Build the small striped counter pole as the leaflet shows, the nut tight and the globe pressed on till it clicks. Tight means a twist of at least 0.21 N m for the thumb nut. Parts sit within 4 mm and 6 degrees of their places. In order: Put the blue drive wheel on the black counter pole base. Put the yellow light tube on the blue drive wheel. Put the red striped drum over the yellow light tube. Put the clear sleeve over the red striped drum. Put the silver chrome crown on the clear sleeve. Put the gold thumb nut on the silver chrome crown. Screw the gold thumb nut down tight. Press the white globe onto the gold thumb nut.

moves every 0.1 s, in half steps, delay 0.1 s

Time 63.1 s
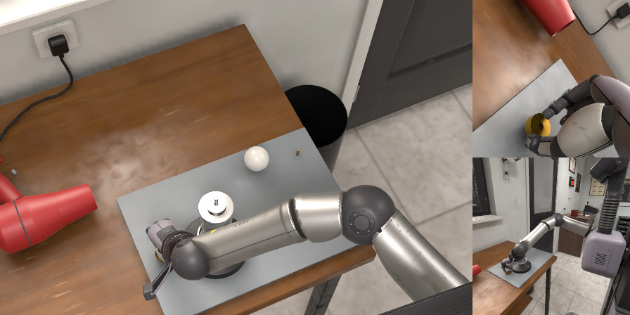C561 R474838383499600503447497585013t513520604i513555605m506536559r492534552e555762368

R517372464500462500500e562430512
R522366469500460500500m500500497r500500498e567436514
R525364477500460500500
R532362488500458500500
R541364498498458499500m500501498r500501498
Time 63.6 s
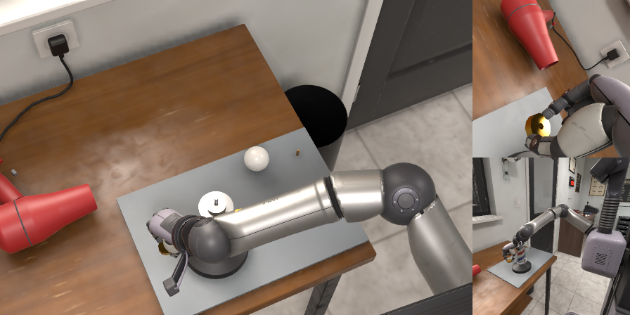C561 R477812376498600503427496568013t513520604i513555605m506536555r492534550e568748371

R553374513498458499500e587480529
R568390531500460500500e593496536
R576418544500462500500
R577452553500466500500m500501500r500501499
R563480548500474500500
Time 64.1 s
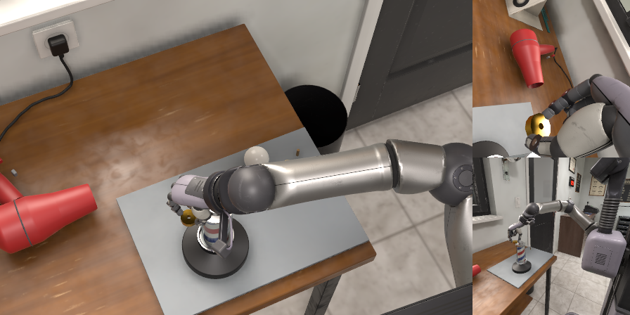C561 R487789379497600502411496546013t513520604i513555605m506537553r492535548e587744376

R546498538500482500500
R527504525
R513504511
hold
R501500498
